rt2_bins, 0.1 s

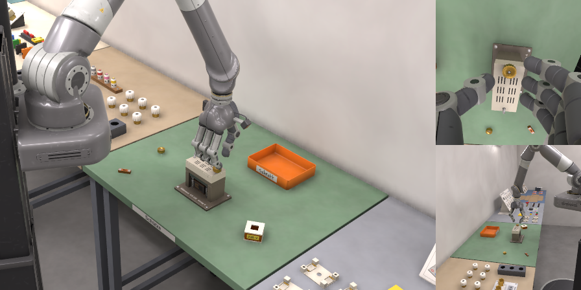R 489 166 165, 0 0 -100, -85 -53 0, 38, tips 0 -32 176, 30 30 178, 0 29 178, -30 30 178. Base. Camera 62 -1297 1123, 24 82 -52, 97 -25 4

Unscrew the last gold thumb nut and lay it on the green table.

0 128 128 122 128 128 128 194 128 128 128 128 128 128 128 128 128 128 127 128 128 128 128
